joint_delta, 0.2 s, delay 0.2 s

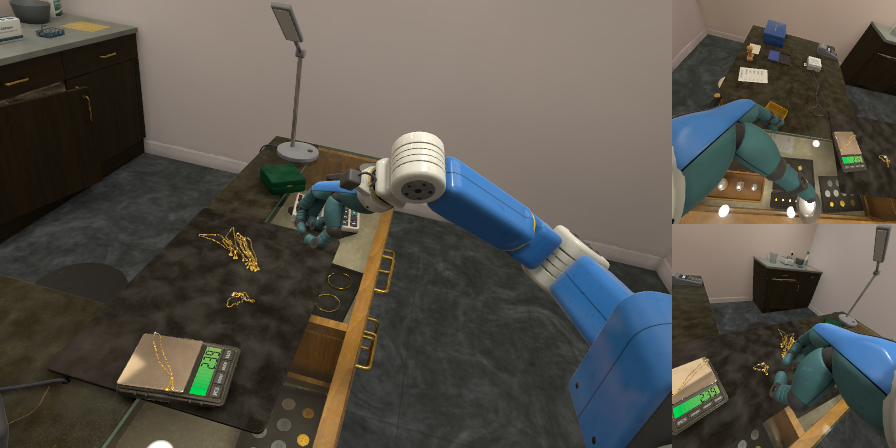R joints 0 76 26 120 59 -86 82, 507 -464 205, 36 28 -89, 60 -80 -2, 4, tips 17 33 107, 18 61 108, 6 44 75. L joints 68 45 -32 110 71 -89 112, 559 -1 277, -4 -76 -64, -86 -30 41, 96, tips 15 12 123, 21 -106 124, 4 -106 125. Torso joints 606. Camera 393 106 611, 10 -84 -53, -97 -20 13

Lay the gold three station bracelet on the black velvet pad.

R658448258431494598260501t500500500i500500499m500500500 L500500501501501500500500
